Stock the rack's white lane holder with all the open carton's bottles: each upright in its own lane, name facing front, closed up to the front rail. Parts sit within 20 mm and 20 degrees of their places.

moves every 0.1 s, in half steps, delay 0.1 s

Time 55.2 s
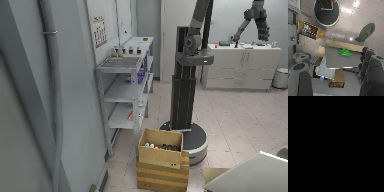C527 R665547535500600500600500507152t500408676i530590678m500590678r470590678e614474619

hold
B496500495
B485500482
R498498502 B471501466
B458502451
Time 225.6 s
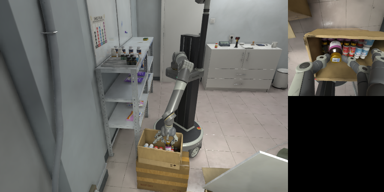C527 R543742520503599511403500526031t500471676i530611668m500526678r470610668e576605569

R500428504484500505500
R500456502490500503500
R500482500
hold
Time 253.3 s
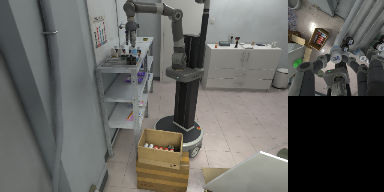C527 R474569624503600495478505597029t500473676i530595676m500525678r470595677e565517654

R479496561502570496500e491504491
R477496560504570496500
R479498559504570496500
R479496563504570496500
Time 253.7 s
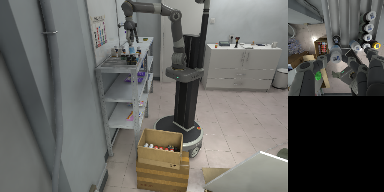C527 R469568638503600496533503594029t500473676i530595676m500525678r470595677e563518653

R479496561502570498500
R479498557502570498500
R482498555502570496500
R481500557504570496500
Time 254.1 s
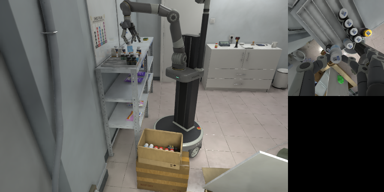C527 R464567651503600495577501564029t500473676i530595676m500525678r470595677e559519651

R482502553504570496500
R484502549502570498500
R486506545504566498500
R489508539504562498500
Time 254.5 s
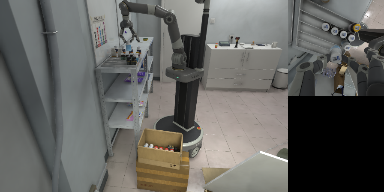C527 R460568662503600496599497514029t500473676i530595676m500525678r470595677e553521648

R492510527502550498500
R495508518502534498500e485508483
R499504508502516498500e491506487
R500500500500504500500
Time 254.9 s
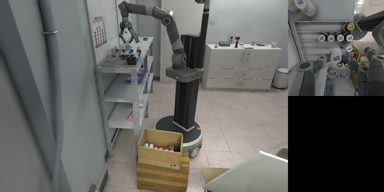C527 R459570668504600496598496481029t500473676i530595676m500525678r470595677e549523645

hold
hold
R500500500500500500500
hold
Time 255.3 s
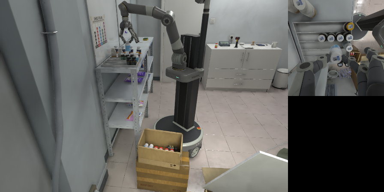C527 R459570668504600496598496481029t500473676i530595676m500525678r470595677e549523645

R500500500
hold
hold
hold
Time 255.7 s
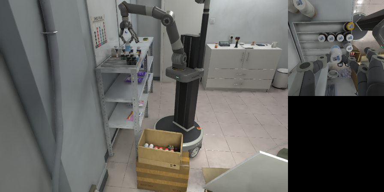C527 R459570668504600496598496480029t500473676i530595676m500525678r470595677e549523645

R500504500498500500500
R498524498494500500500
R498546498490500499500
R498560498492500499500
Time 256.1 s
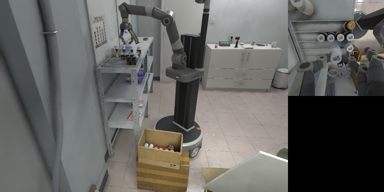C527 R459574667504600493598495481029t500473676i530595676m500525678r470595677e549524645

R498562500496502502500
R500558498498500502500
R500550500
R500536502
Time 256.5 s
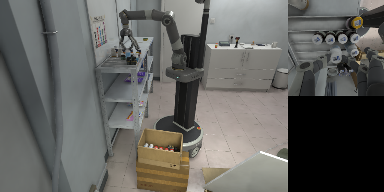C527 R458587667504599490598494481029t500473676i530595677m500525678r470595677e549524643

R500522502
R502512506
R503510512
R502512506506500500500
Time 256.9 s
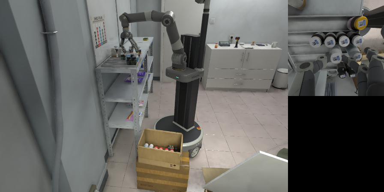C527 R458592668504599490598494481029t500473676i530595677m500525678r470595677e549524643

R500516494512500499500
R502518478518500497500
R500516474520500498500
R500510480516500497500
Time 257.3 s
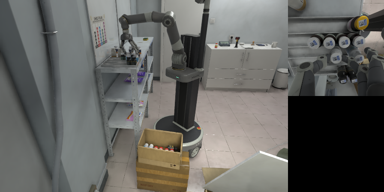C527 R459596666505600499598495480029t500473676i530595677m500525678r470595677e550525639

R501504490
R500502496
hold
R500500500
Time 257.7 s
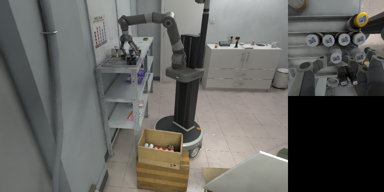C527 R459597664506600505598495480029t500473676i530595677m500525678r470595677e550526635

hold
Rt500506498m500491497
R500500500502500500500t500502499m500497499
Rt500499500m500501500
Rt500498500m500502500
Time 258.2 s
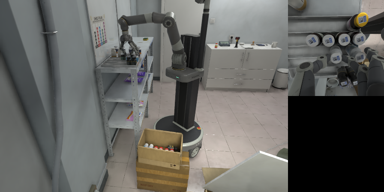C527 R459597664506600505598495480030t500472676i530595677m500526678r470595677e550526635

Rt500496500m500503500
Rm500503500
Rt500497500
Ri500510495r500510495
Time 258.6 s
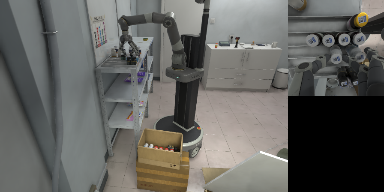C527 R459597664506600505598495480037t500469676i530595677m500529678r470595677e550526635

Ri500517491r500517491
R500500500498492500500i500519489r500517490
R500500500498480498500t500499500i500516489m500501500r500514490
R500500502498472496500i500512491r500510492
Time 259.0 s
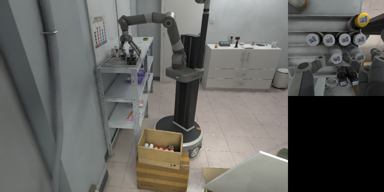C527 R459597664506600505599495484039t500468676i530612667m500530678r470611668e550526636

R500500500498466496500t500499500i500510492m500502500r500511491
R500500500496462498500t500499500i500507494m500501500r500509493
R502498500496462498500t500499500m500501500
R502500502498464496500
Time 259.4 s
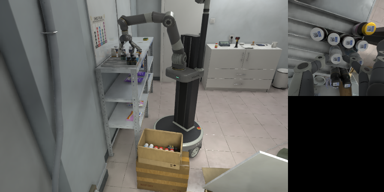C527 R459597664507600505599492511041t500467676i530623658m500531678r470624658e550525639

R500500500498464496500i500503497
R500500498496464496500
R502500500496466498500t500499500m500501500
R500500500496472498500
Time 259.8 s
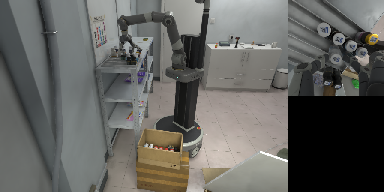C527 R459597664509599505592490538042t500466676i530622659m500532678r470625657e550524641

R500500500498480498500
R500500500500488498500
R500500500500496500500
hold
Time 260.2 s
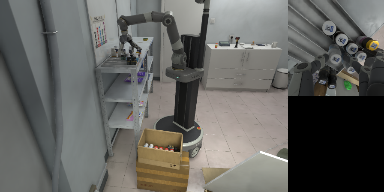C527 R459597664509599505586489551043t500466676i530622659m500532678r470625657e549524643

hold
Rt500504500i500502498m500496500
Rt500505500m500495500
Rt500505500m500495500
Rt500505500i500503497m500495500
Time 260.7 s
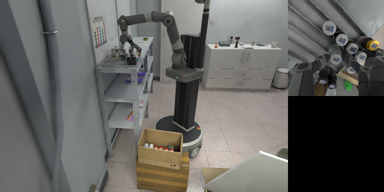C527 R459597664509599505586490550037t500469676i530621660m500529678r470625657e550524643

Rt500505500m500495500
Rt500501500m500499500
Rt500503499i500502498m500496498r500499501
Ri500499500m500495498r500496503
R502500500t500504499i500498501m500494499r500494505
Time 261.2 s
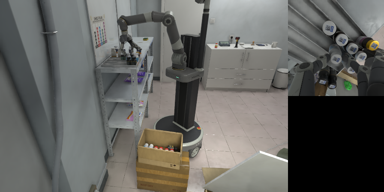C527 R459597664509599505586490550032t500471676i530620661m500526678r470624657e550524643

R514496499500494500500i500499501r500495504
R526494498500488500500i500501499r500493505
R530498498500488500500r500493505
R522504498500490500500i500501499m500495498r500494505
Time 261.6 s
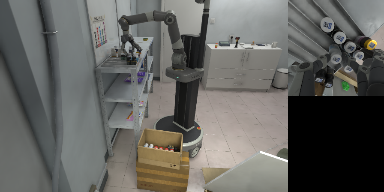C527 R463596664509599506583490555031t500471676i530616664m500526679r470616664e553522645

R510504497i500498502r500496503
Ri500496503r500497502
Ri500497502r500500499
Ri500499500r500499500
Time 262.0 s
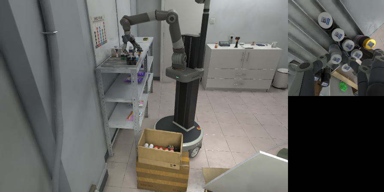C527 R465597664508599506581490558031t500471676i530614666m500526678r470611668e557521647

Rt500503499i500501500m500496499
Rt500501500m500499500
Rt500499500m500501500
Rt500497500m500502500
Rt500496500m500503500
Rm500503500
Ri500503498r500504498
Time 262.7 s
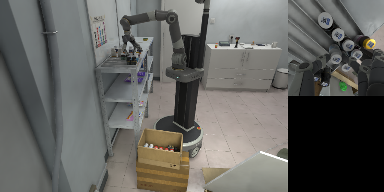C527 R465597664509599506581490558037t500469676i530614666m500529678r470611667e556521647

Ri500506495r500508495
R502496500i500508494r500510493
R502472500i500507494r500508493
R502448494500498500500r500506495
R519448467500488500500i500502498r500504496
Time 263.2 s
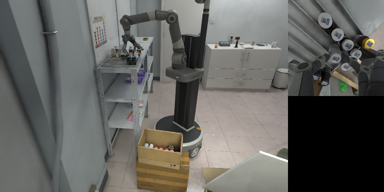C527 R465595664508599506581490558040t500467676i530622659m500530678r470620661e557520648

R537462433500478500500i500503497
R554480406500470500500
R559494390500466498500r500505496
R557500384500462498500i500504496r500505496
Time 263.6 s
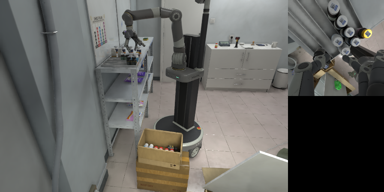C527 R472586651507600507572490569040t500467676i530622660m500530678r470620661e566517654

R556502382500462498500t500501500m500499500
R558504382500462498500
R557506384498464498500
R561512389498462498500
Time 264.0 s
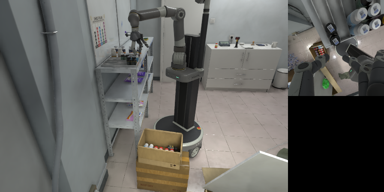C527 R485586625505599510549489586039t500468676i530622659m500530678r470624657e571516659

R565520393500462498500t500502500i500503498m500498500
R564538397500462498500t500501500i500504496m500499500
R564556403500462498500i500502498
R559572414500462498500
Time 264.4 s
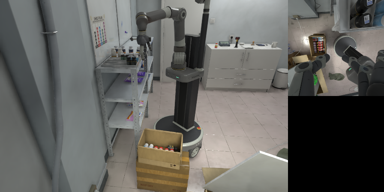C527 R498591601503599512522488597036t500469676i530624658m500529678r470625657e573516656

R554584424498462498500t500501500
R545600433498462498500
R537610445500462498500
R527618458500462498500e505514438
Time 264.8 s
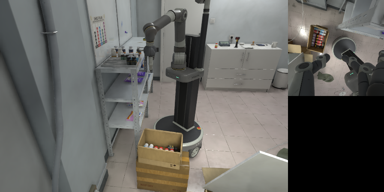C527 R511610584501599513493487599036t500469676i530625657m500529678r470625657e573518647

R521622466500464498500e503518434
R518624469500464498500
R516624471500464498500
R514624471500464498500
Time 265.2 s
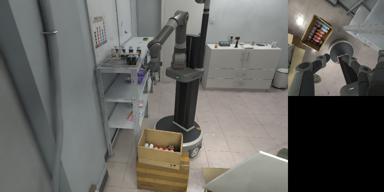C527 R516636575499599516464485592035t500470676i530625657m500529678r470625657e573522631

R514624471500464498500
R516624471500464498500
R516626471502466498500
R516626471502466498500
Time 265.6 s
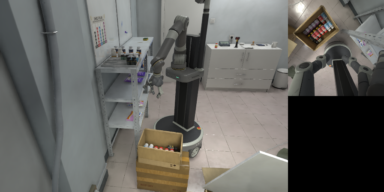C527 R520664569497598517440484578035t500470676i530625657m500529678r470625657e571531614

R516626471500466498500
R516624471500468498500
R516624471500468498500
R517624469502468498500
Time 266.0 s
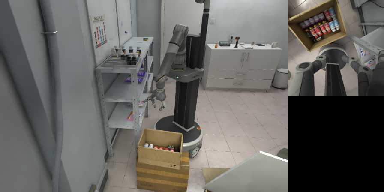C527 R524691562494598519422484560035t500470676i530625657m500529678r470625657e567546597

R516624471502470496500
R516626471502470496500
R514624473500470496500
R514618477500474498500
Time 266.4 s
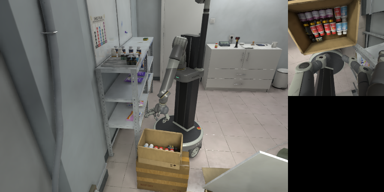C527 R529718555493597521409485539035t500470676i530625657m500529678r470625657e564567582

R507612485500482500500
R503602490498490500500
R498594496498496500500
R496590502
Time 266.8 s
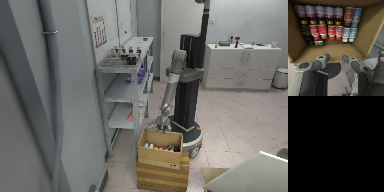C527 R532743551491597521404486525035t500470676i530625657m500529678r470625657e563588574

R496588502
R498588500
R498584500
R498574502
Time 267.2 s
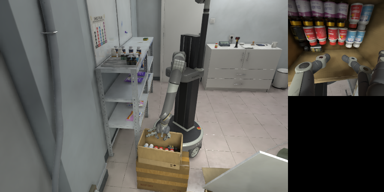C527 R531763551491597521404486525035t500470676i530625657m500529678r470625657e562606571

R498558502
R498532500
hold
R500498500
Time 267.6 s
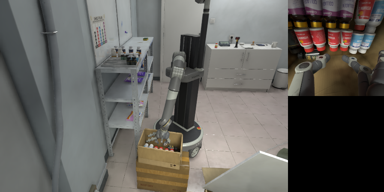C527 R531775551491597521404486525035t500470676i530625657m500529678r470625657e561619571

hold
R500504500
R500522500
R498540500
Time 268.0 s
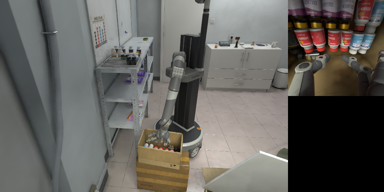C527 R531776551491597521404486525035t500470676i530625657m500529678r470625657e561619571

R498548500
R498546500
R500534500
R500524500
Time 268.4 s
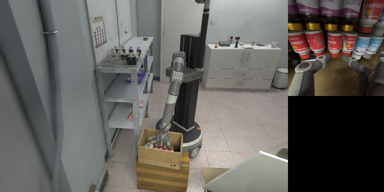C527 R531785551491597521404486525035t500470676i530625657m500529678r470625657e561629573

R500520500
R500518502
R498512500
hold
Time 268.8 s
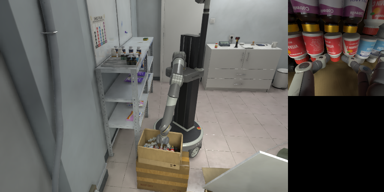C527 R531790551491597521404486525034t500470676i530625657m500527678r470625657e561634574

R498502500
Rt500499500m500503501
Rt500505500m500498501
Rm500497501
Rt500506500m500496501
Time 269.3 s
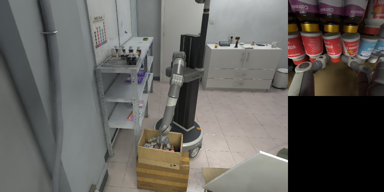C527 R531790551491597521404486525032t500470676i530625657m500526678r470625657e561634574

Rt500502499i500499501m500498499r500499501
Rt500502498i500494505m500496498r500496503
R499500510i500493506r500495505
R502500522t500503499i500493506r500494505
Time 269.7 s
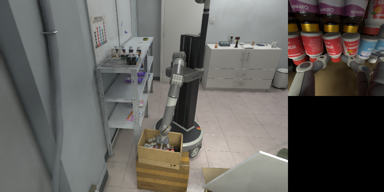C527 R531790551491597521404486525030t500472676i530623658m500525678r470624658e561634574

R502500528i500493505r500493506
R502500528t500502500i500496503m500498500r500496503
R503500516502500500500t500501500i500501499m500499500r500501499
Rt500499500i500505496m500501500r500504496
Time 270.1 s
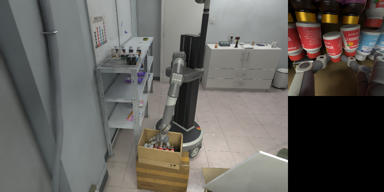C527 R531790557491597521404486525030t500472676i530614665m500525678r470616664e560632573

R500498500t500497500i500504497m500502500
Rt500496500m500503500
hold
Ri500502498m500503500r500502499
